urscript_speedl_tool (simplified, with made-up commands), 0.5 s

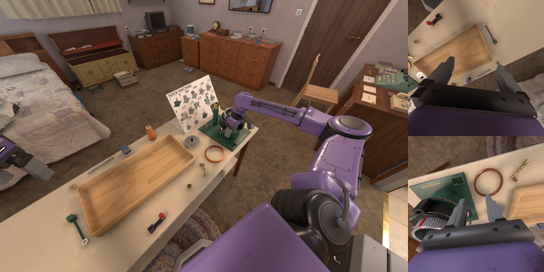R 144 533 526, -12 99 7, -70 -4 -71, 44. L -470 334 167, 0 100 0, -100 0 -9, 94. Base. Head -32 47. Camera 1484, 0 73 68, 100 0 0

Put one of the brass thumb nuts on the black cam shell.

right: speedl(in_tool([0.015, 0.250, 0.109, 0.02, 0.12, 0.07]), a=5)
right: rq_move(136)
left: speedl(in_tool([0.000, 0.000, 0.000, 0.00, 0.00, 0.00]), a=5)
left: rq_move(0)
set_base([0.000, 0.000, 0.000])
set_head([0.00, 0.00])
